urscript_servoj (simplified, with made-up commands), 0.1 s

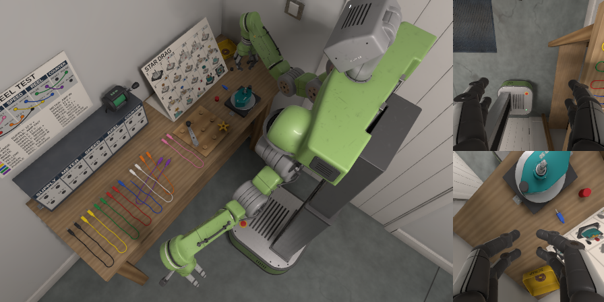R joints 15 17 25 73 114 155 49, 543 -315 125, -1 1 -100, 63 78 0, 26, tips 18 -21 147, 18 21 147, -18 21 147, -18 -21 147. L joints 80 -22 69 69 111 159 -149, 151 566 152, 1 -1 -100, 100 0 1, 126, tips 18 74 147, 18 -74 147, -18 -74 147, -18 74 147. Torso joints 778. Base. Camera -26 639 1309, 26 -39 -88, -79 -62 4
right: servoj([0.2539, 0.2895, 0.4363, 1.2812, 1.9942, 2.7076, 0.8480])
right: rq_move(203)
right: set_thumb([0.018, -0.021, 0.147])
right: set_index([0.018, 0.021, 0.147])
right: set_middle([-0.018, 0.021, 0.147])
right: set_ring([-0.018, -0.021, 0.147])
left: servoj([1.3928, -0.3761, 1.2043, 1.2031, 1.9451, 2.7667, -2.5941])
left: rq_move(0)
left: set_thumb([0.018, 0.074, 0.147])
left: set_index([0.018, -0.074, 0.147])
left: set_middle([-0.018, -0.074, 0.147])
left: set_ring([-0.018, 0.074, 0.147])
set_torso([0.778])
set_base([0.000, 0.000, 0.0000])

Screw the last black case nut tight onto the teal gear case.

right: servoj([0.2650, 0.4753, 0.1887, 1.2851, 2.1354, 2.5343, 1.4165])
right: set_middle([-0.018, 0.022, 0.147])
right: set_ring([-0.018, -0.022, 0.147])
set_base([0.000, 0.000, 0.0002])
